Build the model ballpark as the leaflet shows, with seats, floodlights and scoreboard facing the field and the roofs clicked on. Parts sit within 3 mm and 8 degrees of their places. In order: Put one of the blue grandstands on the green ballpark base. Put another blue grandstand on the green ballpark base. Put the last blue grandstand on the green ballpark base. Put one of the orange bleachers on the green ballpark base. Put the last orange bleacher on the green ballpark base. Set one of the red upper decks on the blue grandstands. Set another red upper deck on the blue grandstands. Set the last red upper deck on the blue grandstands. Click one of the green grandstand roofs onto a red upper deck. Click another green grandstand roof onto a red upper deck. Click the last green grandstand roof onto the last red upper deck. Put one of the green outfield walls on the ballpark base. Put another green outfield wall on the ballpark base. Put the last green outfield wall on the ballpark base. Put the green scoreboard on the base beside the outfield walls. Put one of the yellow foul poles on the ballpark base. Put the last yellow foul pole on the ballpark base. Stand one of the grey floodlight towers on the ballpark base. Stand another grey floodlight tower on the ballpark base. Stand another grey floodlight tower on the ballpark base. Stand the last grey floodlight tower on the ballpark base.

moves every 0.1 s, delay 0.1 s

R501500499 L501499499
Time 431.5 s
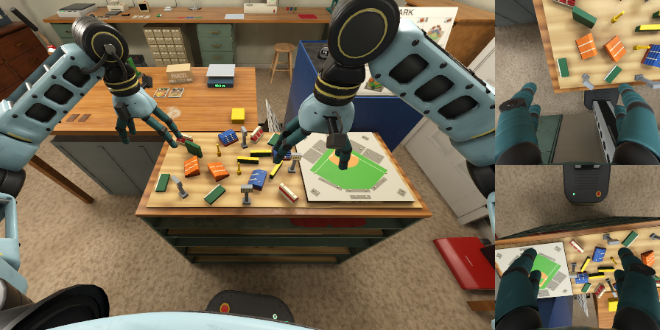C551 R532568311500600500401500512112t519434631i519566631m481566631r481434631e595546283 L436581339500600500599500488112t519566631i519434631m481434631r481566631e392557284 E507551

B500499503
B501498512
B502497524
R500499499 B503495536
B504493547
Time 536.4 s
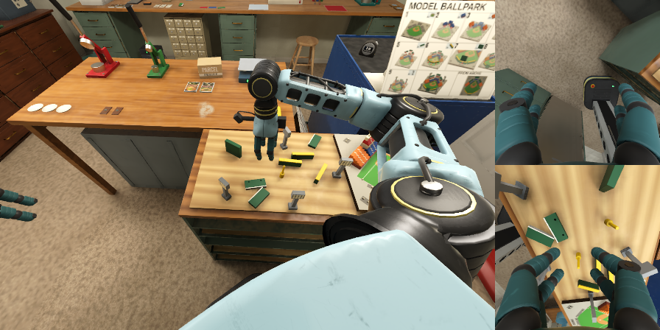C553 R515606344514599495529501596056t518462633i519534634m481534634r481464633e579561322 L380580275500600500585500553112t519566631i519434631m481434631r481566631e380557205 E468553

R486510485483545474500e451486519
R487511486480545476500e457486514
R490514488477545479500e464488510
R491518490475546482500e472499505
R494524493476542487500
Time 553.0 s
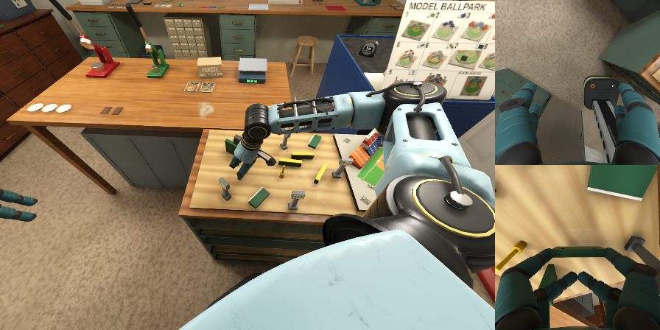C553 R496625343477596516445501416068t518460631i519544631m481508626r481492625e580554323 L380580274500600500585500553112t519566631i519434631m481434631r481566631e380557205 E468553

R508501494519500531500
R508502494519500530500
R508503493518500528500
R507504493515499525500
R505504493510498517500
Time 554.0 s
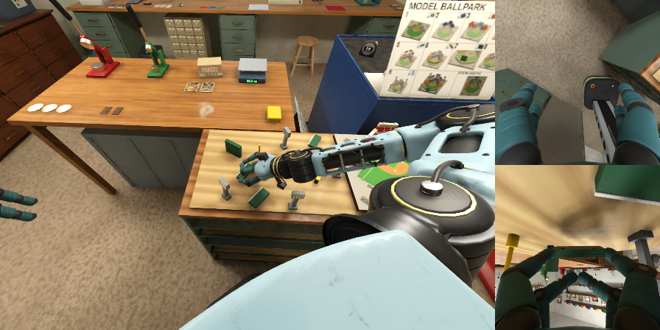C553 R499626341434561543445500416068t518460631i519544631m481508626r481492625e601554306 L380580275500600500585500553112t519566631i519434631m481434631r481566631e380557205 E468553

R501505499
R500510499
R500513499
R500512499
R502510498
R503508497
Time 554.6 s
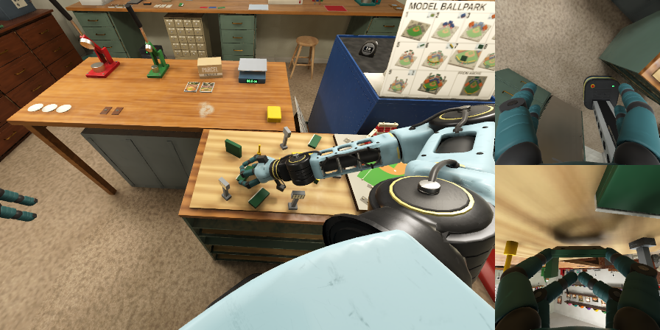C553 R499630341434561543445500416068t518460631i519544631m481508626r481492625e600556307 L380580275500600500585500553112t519566631i519434631m481434631r481566631e380557205 E468553

R503507497
R503506497
R502505498
hold
hold
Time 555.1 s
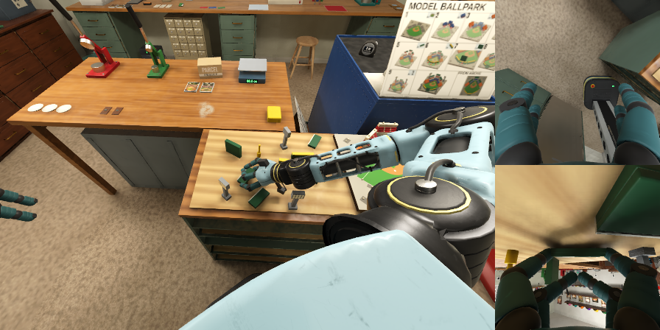C553 R500633341434561543445500416068t518460631i519544631m481508626r481492625e599557307 L380580275500600500585500553112t519566631i519434631m481434631r481566631e379557205 E468553

hold
R500499499t500512499i500480498
R500498499t500504500i500493500
R500497499t500499500i500501500m500501500r500499500
R500495499t500497500i500503500m500503500r500497500
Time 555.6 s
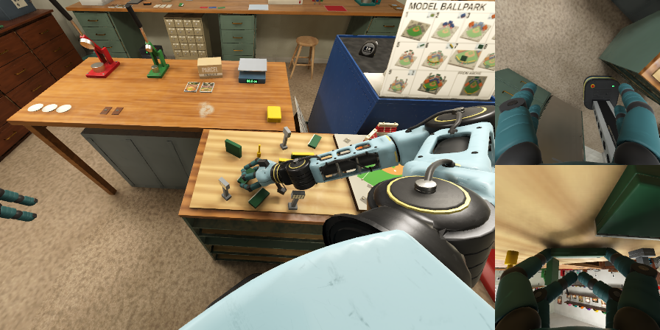C553 R500633341434561543445500416069t518459631i519544631m481508626r481492625e599557307 L380580275500600500585500553112t519566631i519434631m481434631r481566631e380557205 E468553

R500486500500502499500t500495500i500505500m500506501r500494501
R499478500498507498500t500483500i500517500m500532505r500468505
R498480500493519492500t500485500m500538506r500462506
R496489499487532487500t500493500i500509500m500534504r500465504
R496498498480542483500t500503500i500498500m500521501r500479501e456513539
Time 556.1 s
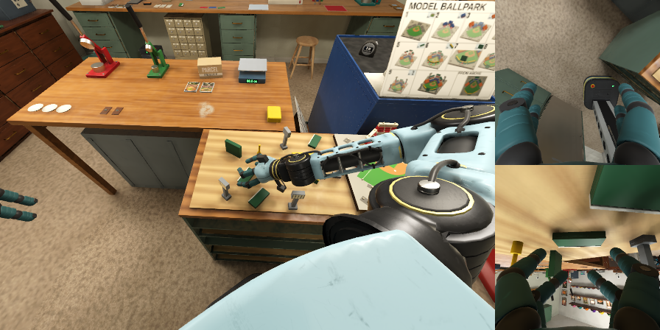C553 R500627341439564547438500421097t518445631i519557632m481530631r481470630e600555307 L380580275500600500585500553112t519566631i519434631m481434631r481566631e379557205 E468553

R496502497476547483500i500492500r500489499
R498502498473549485500m500505499
R498501498472550488500
R498500498471551493500r500499500
R498500499470551497500m500501500
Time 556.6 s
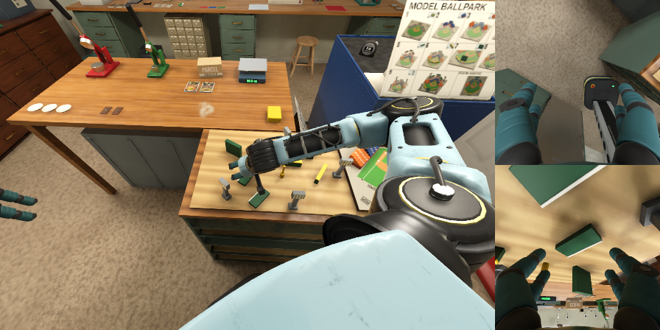C553 R500628342486588545403498475089t518447631i519553631m481551631r481449631e581560321 L380580275500600500585500553112t519566631i519434631m481434631r481566631e380557205 E468553

R498501500472548502500
R499502500474544505500
R500502501479537506500
R501502501484530507500e500499500
R501501500490519505500
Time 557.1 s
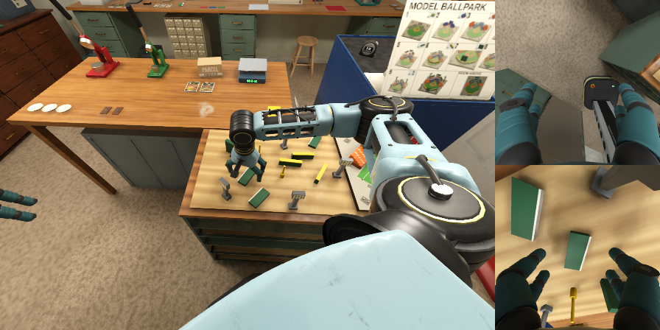C553 R499629341504600509409500540089t518448631i519552631m481552631r481448631e573562325 L380580274500600500585500553112t519566631i519434631m481434631r481566631e380557205 E468553

hold
hold
hold
hold
R501505499t500506500i500495500m500494500r500506500
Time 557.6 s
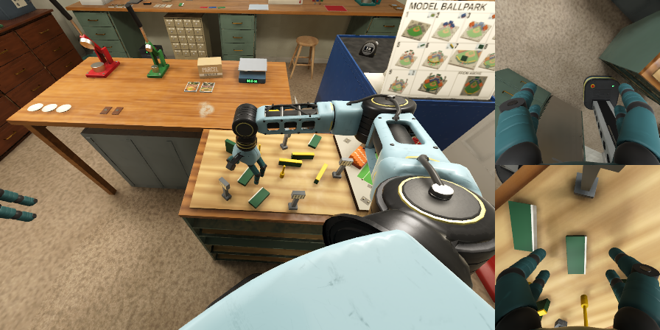C553 R499630341500600500417500555089t518448631i519552631m481552631r481448631e573562325 L380580274500600500585500553112t519566631i519434631m481434631r481566631e380557205 E468553

R502511499t500512500i500489500m500488500r500512500
R502515499t500512500i500489500m500488500r500512500
R502515499t500512500i500489500m500488500r500512500
R501512499t500511500i500489500m500489500r500511500
R501509499t500505500i500490500m500495500r500505500
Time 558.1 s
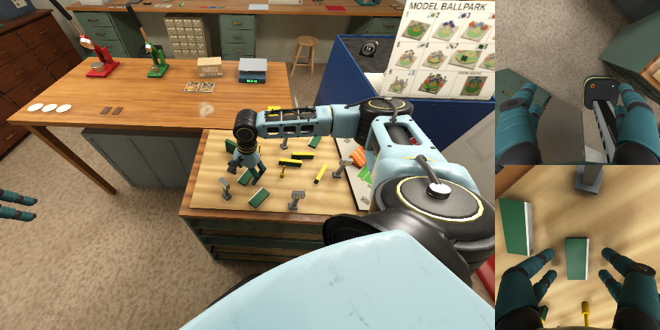C553 R500634341500600500417500555063t518462631i519541631m481539631r481461631e573563325 L380580274500600500585500553112t519566631i519434631m481434631r481566631e380557205 E468553

Rt500504500i500495500m500495500r500505500
R500502499500501500500t500501500i500499500m500499500r500501500
Rt500505499i500495499m500493499r500507499
Rt500510499i500487498m500486498r500514498
R501500499t500512498i500483497m500482497r500518497
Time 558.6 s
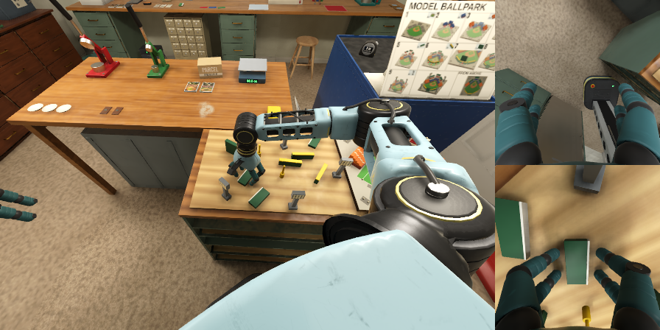C553 R500636341500600500417500556048t518469631i519533631m481532631r481468631e573564325 L380580274500600500585500553112t519566631i519434631m481434631r481566631e380557205 E468553

Rt500497500i500501500m500502500r500497500
Rt500503501i500497501m500502501r500498501
Rt500502500i500498500m500496500r500504500
Rt500509499i500488498m500487498r500513498
Rt500510497i500484495m500482495r500518495
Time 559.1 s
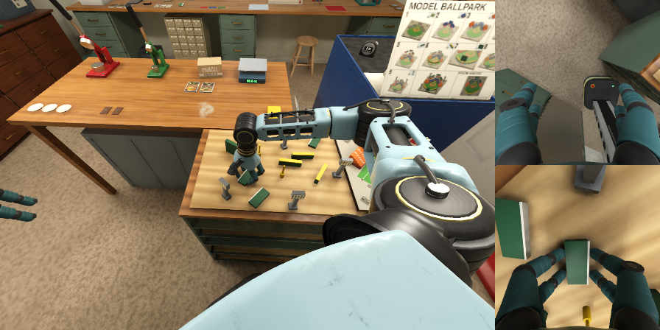C553 R500636341500600500417500556032t518476631i519524631m481524631r481476630e573564325 L380580274500600500585500553112t519566631i519434631m481434631r481566631e380557205 E468553

Rm500485496
hold
Rr500514496
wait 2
R502485500500504500500
R504469500500510500500
R513452503500520500500
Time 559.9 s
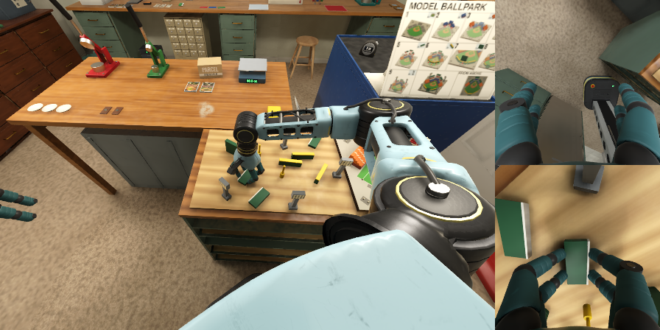C553 R500634341500600500418500558029t518477630i519522630m481523631r481477630e573564325 L380580274500600500585500553112t519566631i519434631m481434631r481566631e380557205 E468553

R525444506500530500500
R539445509500539500500
R551451512500545500500
R558461514500550500500
R562470515499553499500
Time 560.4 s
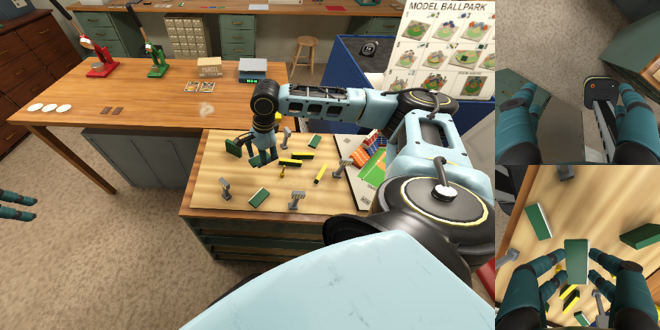C553 R513613344499600501454499589029t518477630i519522630m481523631r481477630e584556320 L380580274500600500585500553112t519566631i519434631m481434631r481566631e380557205 E468553

R564478516499555499500
R565483516499556499500
R564488516500556499500
R563491515500557499500
R563494515500557499500
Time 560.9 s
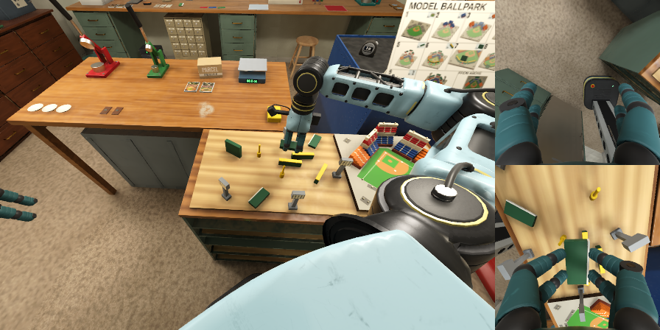C553 R539605351500600500531500595029t518477630i519522630m481523631r481477630e600549307 L380580275500600500585500553112t519566631i519434631m481434631r481566631e379557205 E468553

R563496515500557500500
R563498516500557500500
R563498516500557499500e513496479
R563499515500556499500
R564499516501556499500
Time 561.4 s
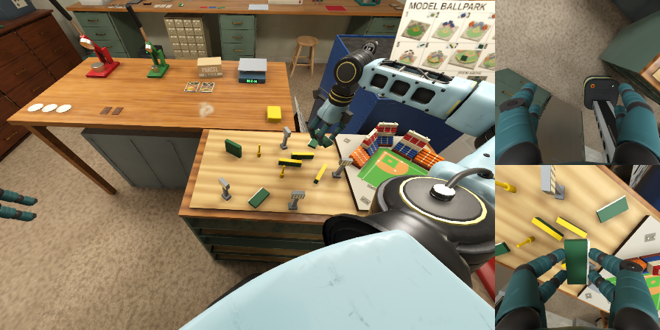C553 R565604358499600499591501541029t518477630i519522630m481523631r481477630e608545296 L380580275500600500585500553112t519566631i519434631m481434631r481566631e379557205 E468553

R565500516501555499500
R567501516500554499500
R569501516500552499500
R570502517500549499500
R568503517500544499500
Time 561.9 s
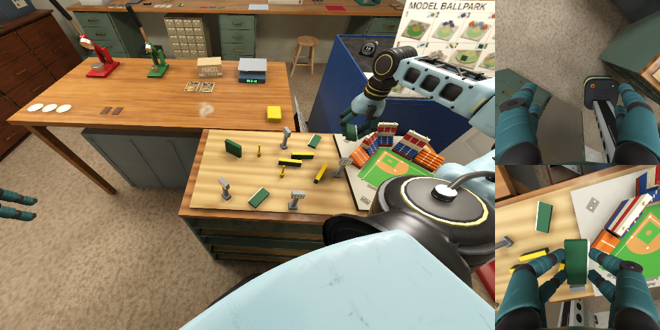C553 R592604365499600499594501465029t518477630i519522630m481523631r481477630e610544291 L380580275500600500585500553112t519566631i519434631m481434631r481566631e379557205 E468553

R564504515500538498500
R554506513501530498500
R542507509501521498500
R526506505501512499500
R512503502
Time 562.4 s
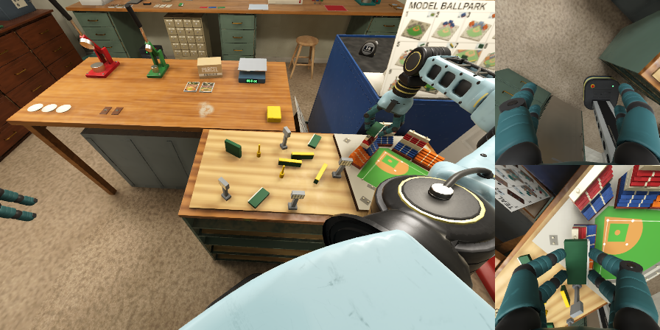C553 R616607371499600499567500426029t518477630i519522630m481523631r481477630e608545295 L380580275500600500585500553112t519566631i519434631m481434631r481566631e379557205 E468553

hold
hold
hold
R499499499500500499500
hold
R499501499
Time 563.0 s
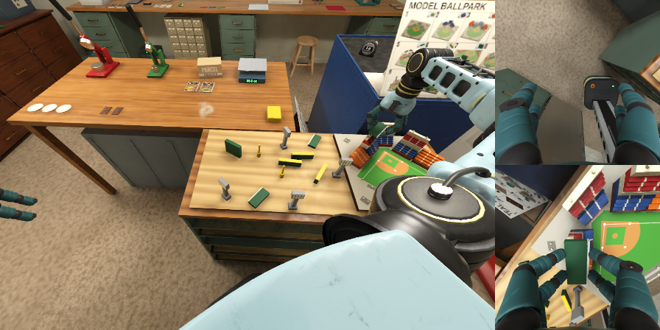C553 R618607372500600500565500424029t518477630i519522630m481523631r481477630e607545296 L380580275500600500585500553112t519566631i519434631m481434631r481566631e379557205 E468553

R499505500500498500500
R500508500
R500509500
R500508499
R499507499
